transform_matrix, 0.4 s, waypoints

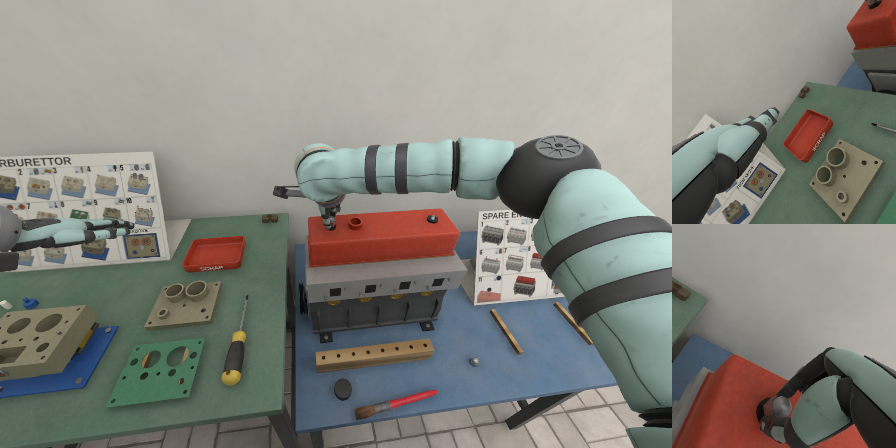R 590 -60 1043, 0 1 -100, 91 -41 -1, 7, tips 13 26 104, 13 54 105, 6 37 54. L 437 326 1106, -1 1 -100, -98 21 1, 25, tips 46 -87 63, 22 -120 81, 4 -129 86. Base. Head -7 34. Camera 130 -9 1413, 77 -11 -63, -13 -99 1
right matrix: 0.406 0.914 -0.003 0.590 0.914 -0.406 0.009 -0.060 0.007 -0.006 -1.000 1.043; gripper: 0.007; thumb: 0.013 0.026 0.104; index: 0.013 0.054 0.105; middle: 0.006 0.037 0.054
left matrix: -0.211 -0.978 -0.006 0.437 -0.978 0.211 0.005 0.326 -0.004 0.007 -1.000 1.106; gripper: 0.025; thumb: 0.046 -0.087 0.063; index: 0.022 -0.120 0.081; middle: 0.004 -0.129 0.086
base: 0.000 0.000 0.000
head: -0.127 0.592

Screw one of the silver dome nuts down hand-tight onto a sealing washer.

right matrix: 0.492 0.871 0.004 0.590 0.871 -0.492 -0.002 -0.059 0.000 0.004 -1.000 1.044; gripper: 0.010; thumb: 0.012 0.024 0.104; index: 0.013 0.056 0.105; middle: 0.005 0.037 0.055
left matrix: -0.205 -0.979 0.002 0.438 -0.979 0.205 -0.001 0.325 0.001 -0.002 -1.000 1.107; gripper: 0.024; thumb: 0.047 -0.087 0.063; index: 0.022 -0.120 0.082
base: 0.001 0.000 0.001
